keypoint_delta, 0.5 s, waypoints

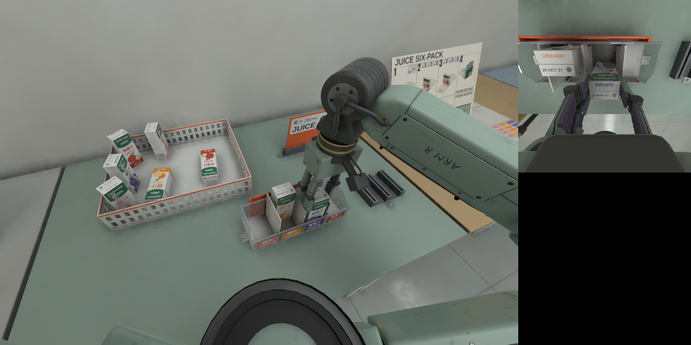R 131 380 275, 0 100 0, 93 0 36, 47. Base. Head 15 48. Camera 1324, 0 74 67, 100 0 0

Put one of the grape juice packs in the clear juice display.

R501500500484501496512501506 B500500500 E500499
